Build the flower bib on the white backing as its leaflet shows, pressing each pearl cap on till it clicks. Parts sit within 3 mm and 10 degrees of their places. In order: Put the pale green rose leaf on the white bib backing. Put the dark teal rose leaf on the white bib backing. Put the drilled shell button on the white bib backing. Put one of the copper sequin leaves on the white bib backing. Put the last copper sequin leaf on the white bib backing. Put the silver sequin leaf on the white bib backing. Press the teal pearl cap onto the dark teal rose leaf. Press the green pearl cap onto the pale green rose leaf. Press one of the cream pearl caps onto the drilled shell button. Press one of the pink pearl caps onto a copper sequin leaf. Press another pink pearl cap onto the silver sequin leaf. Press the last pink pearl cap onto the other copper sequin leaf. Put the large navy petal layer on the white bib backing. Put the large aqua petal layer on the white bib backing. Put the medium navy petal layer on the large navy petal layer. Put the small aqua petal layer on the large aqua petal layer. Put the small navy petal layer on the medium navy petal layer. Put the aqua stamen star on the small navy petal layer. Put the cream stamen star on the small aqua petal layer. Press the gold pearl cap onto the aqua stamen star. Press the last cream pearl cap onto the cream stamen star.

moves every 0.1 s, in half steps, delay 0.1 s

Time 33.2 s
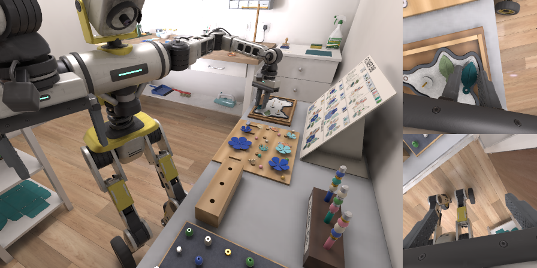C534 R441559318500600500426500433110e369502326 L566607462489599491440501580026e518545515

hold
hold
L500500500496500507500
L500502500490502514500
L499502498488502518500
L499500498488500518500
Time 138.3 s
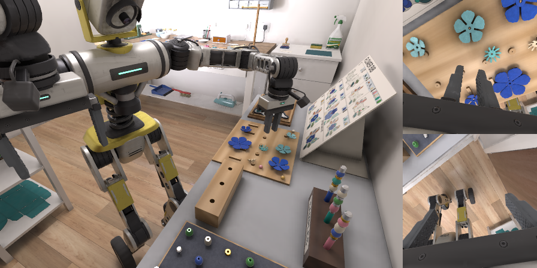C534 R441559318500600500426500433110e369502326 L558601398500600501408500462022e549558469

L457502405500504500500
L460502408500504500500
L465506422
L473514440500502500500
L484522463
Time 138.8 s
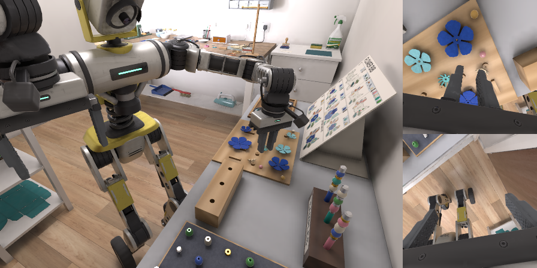C534 R441559318500600500426500433110e369502326 L546601373500600501406500465022e550561444

L493524484
L499516498
L500506500
hold
L500500500
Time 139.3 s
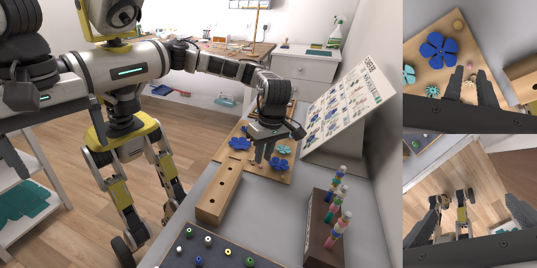C534 R441559318500600500426500433110e369502326 L544606368500600500406500465022e549563439

L500502500500500500497
L500512500
L500522500498500500500
L500526500
L500524500
L502518500
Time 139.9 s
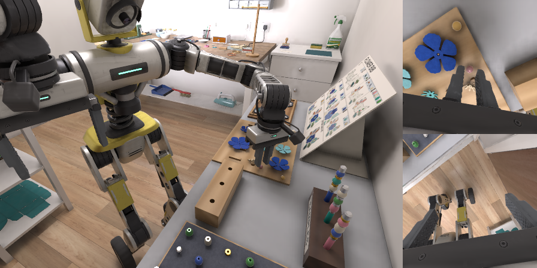C534 R441559318500600500426500433110e369502326 L544610368500600500406500465019e548565440

L502510500
L500506500
hold
hold
L500500500500500500481
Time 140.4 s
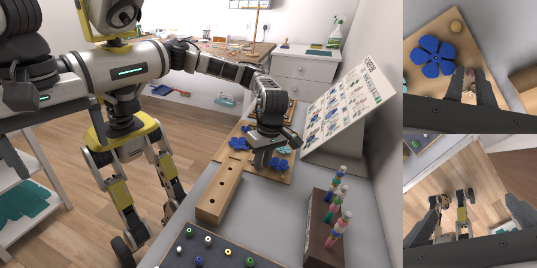C534 R441559318500600500426500433110e369502326 L544613368500600499406500465019e548566440

hold
hold
hold
L500498500
L500494500
L500488500
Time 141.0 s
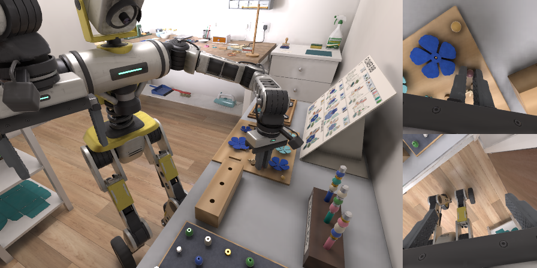C534 R441559318500600500426500433110e369502326 L544612368500600500406500465012e548566440

L500480500
L500474500
L500474500
L500478500
L500488500
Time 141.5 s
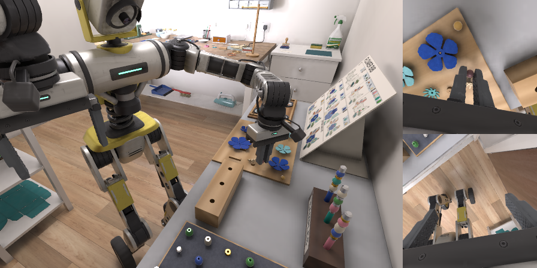C534 R441559318500600500426500433110e369502326 L544607368500600499406500465012e549564440

hold
L500500500
hold
L501498502
L508484516
L518470537
L532476565
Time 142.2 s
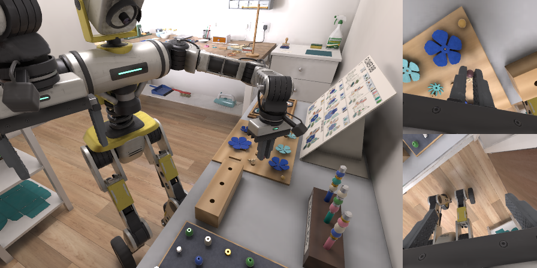C534 R441559318500600500426500433110e369502326 L545603371500600499406500465012e549562441

L543490586
L547498597
L546498599
L549500598
L549500598502502500500
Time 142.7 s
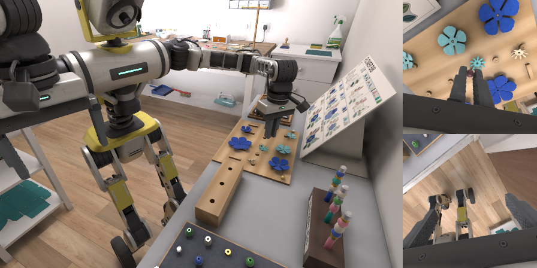C534 R441559318500600500426500433110e369502326 L557601396500600499406500465012e550559464

L549500598
L549500598
L548500600
L549500598
L549500598
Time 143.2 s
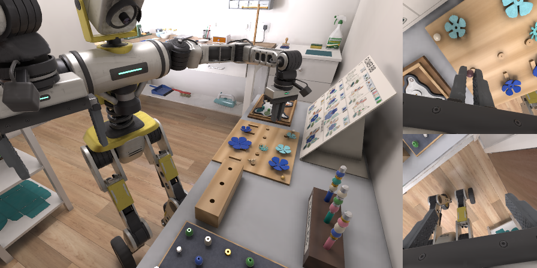C534 R441559318500600500426500433110e369502326 L571601423500600500406500466012e543553487

L549500598
L549500598
L549500598
L548500600
L549500598
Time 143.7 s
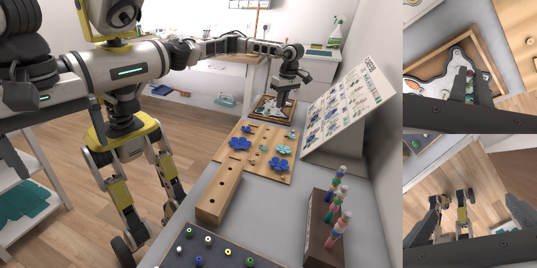C534 R441559318500600500426500433110e369502326 L584601450500600500406500466012e534547501

L547502595
L544504591
L537512577
L529522558
L517528533
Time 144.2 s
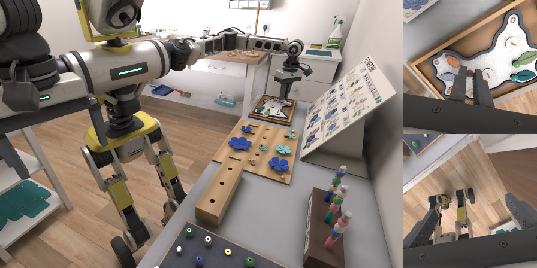C534 R441559318500600500426500433110e369502326 L596603474500600500406499466012e531544505

L505528512
L501518502
hold
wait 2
L498502500
L496504499
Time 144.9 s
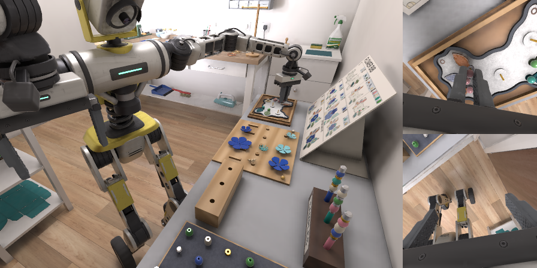C534 R441559318500600500426500433110e369502326 L598607477500600500406500466012e531544504

L498504501
L498504500
L500506500
L500508500
L500510500
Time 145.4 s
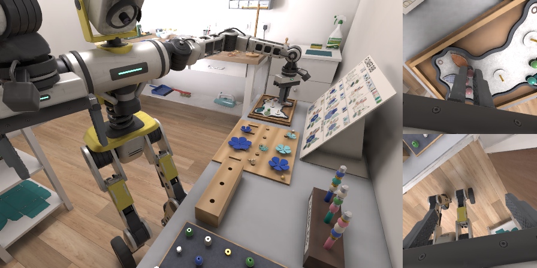C534 R441559318500600500426500433110e369502326 L597609477500600500406500466012e531544504

L500510500
L500512500
L500510500
L500514500
L500518500
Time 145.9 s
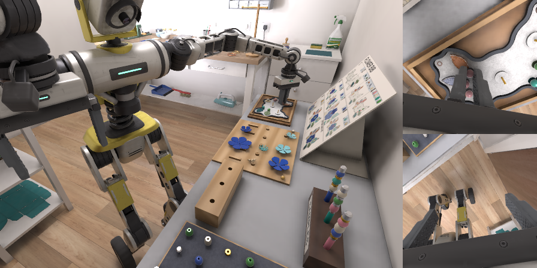C534 R440559318500600500426500433110e369502326 L597610477500600500406500466012e531544504

L502500500500500500500
L500500500
hold
hold
hold
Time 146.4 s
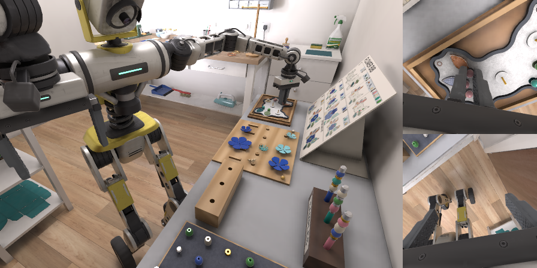C534 R441559318500600500426500433110e369502326 L597611477500600500406500466012e531544504

hold
L500500498500500500510
L500500498500500500505
L500498500
L498480500500502500500
L495460495500504500540
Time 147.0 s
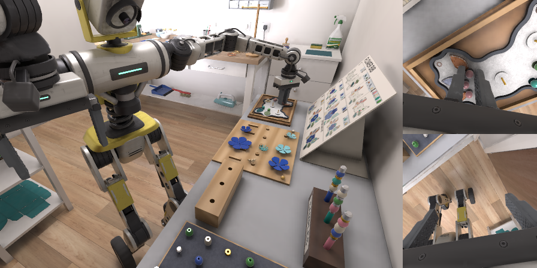C534 R441559318500600500426500433110e369502326 L597610477500600500406500466017e531544504

L476456472500510500540
L454462444500516500540
L439476426500520500527
L433492418500524502500
L431500416500526502500
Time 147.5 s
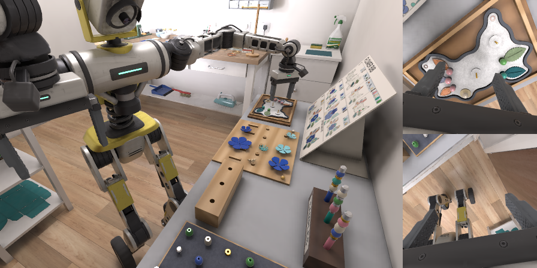C534 R441559318500600500426500433110e369502326 L588601466501600500403501477084e528541507

L431500416500528502500
L431500416500530502500
L431502418500530500500
L431502418500530500500
L431500416500532502500
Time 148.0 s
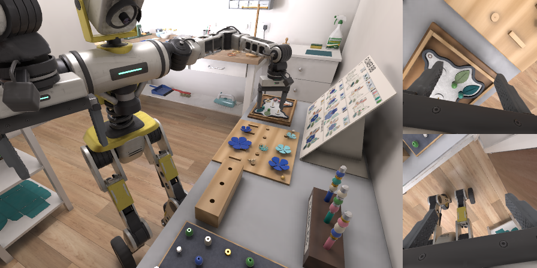C534 R441559318500600500426500433110e369502326 L569601443500600500400500504084e531543505

L431500416500532502500
L431500418500530500500
L431500416500528500500e541534438
L433500416500528502500e540534425
L435500419500526502500
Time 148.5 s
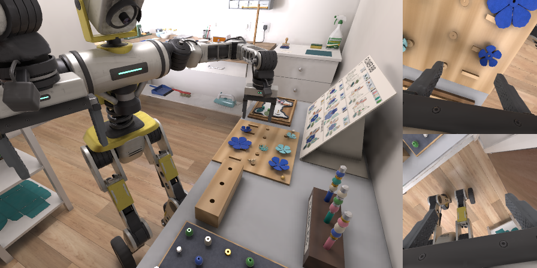C534 R441559318500600500426500433110e369502326 L550601420500600500406500533084e541553491

L436502423500522502500
L444506433500518500500
L455514446500514500500
L473522467498508500500
L489524485
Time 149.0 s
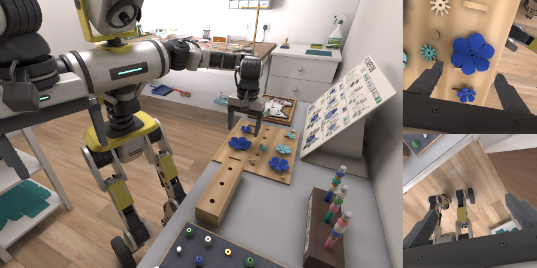C534 R441559318500600500426500433110e369501326 L534602401500600501414500551084e548562470

L497516495500502502500
hold
L500502502500500500500
hold
L500502500
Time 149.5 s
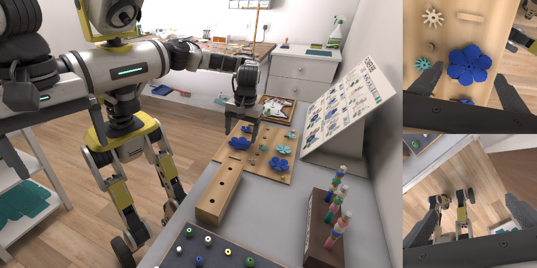C534 R441559318500600500426500433110e369501326 L532606399500600500415499553084e548564468

L502510499
L502522500500498500500
L502526500
L502522499499498498500
L500516500
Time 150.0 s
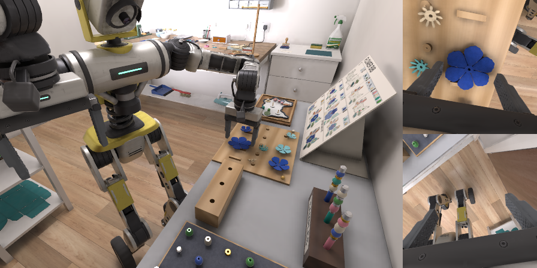C534 R441559318500600500426500433110e369501326 L533610399500600500414500552084e548565469

L500512500500500500500
hold
L500502500
L498500500500500500497
hold
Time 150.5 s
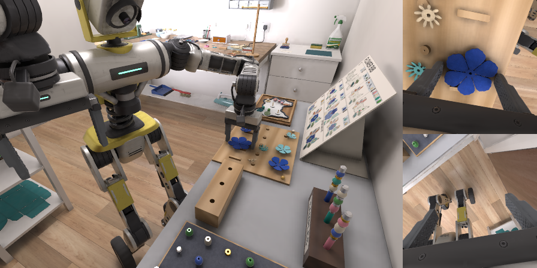C534 R441559318500600500426500433110e369501326 L533612399500600500414500551084e548566469

L500500500500500500497
L500500500500500500497
L500500500500500500497
L500500500500500500497
L500500500500500500497
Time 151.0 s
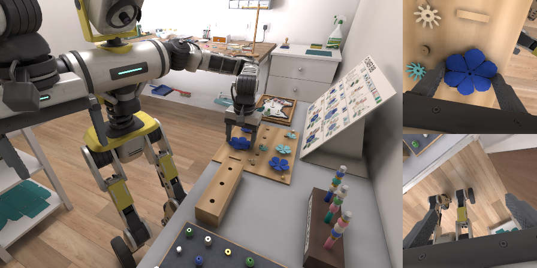C534 R441559318500600500426500433110e369501326 L533612399500600500414500551077e548566469

L500500500500500500497
hold
L500500500500500500497
L500500500500500500497
L500500500500500500497
L500500500500500500497
L500500500500500500497
L500500500500500500497
L500500500500500500497
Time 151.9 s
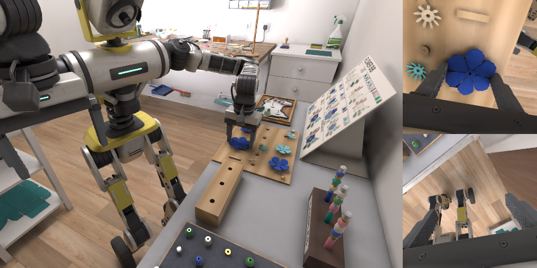C534 R441559318500600500426500433110e369501326 L533612399500600500414500551070e548566469

L500502500500500500497
L500502500500500500497
L500500500500500500497
L500496500500500500497
L500490500500500500497
L500480500500500500497
L500474500500500500497
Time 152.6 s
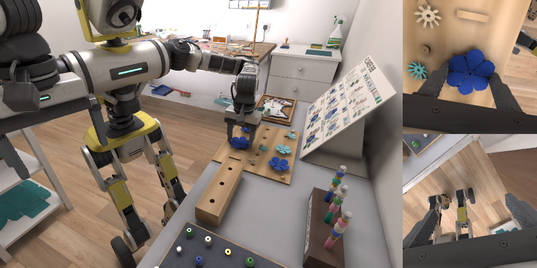C534 R441559318500600500426500433110e369501326 L533611399500600500414500551066e548565469

L500474500500500500497
L500478500500500500497
L500486500500500500497
L500496500500500500497
L500500500500500500497
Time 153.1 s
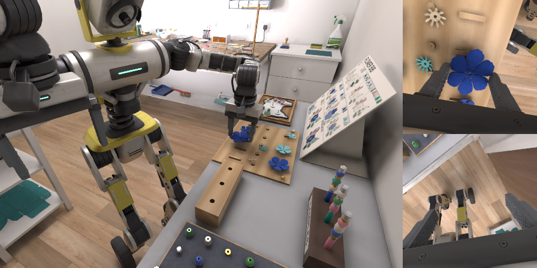C534 R441559318500600500426500433110e369501326 L533605399500600500414501551064e548564468

L500500500500500500497
L501498502500500500497
L509486512500500500497
L520474527502500500497
L536476549502498500497
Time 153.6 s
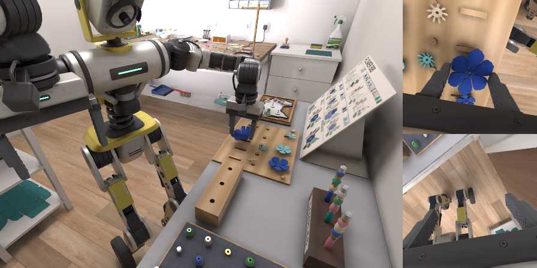C534 R441559318500600500426500433110e369501326 L534603401500600500414500551061e548563469

L549488571500498500497
L557496581501498502497
L558500584501498502497
L560500584502498500497
L558500584502498500497
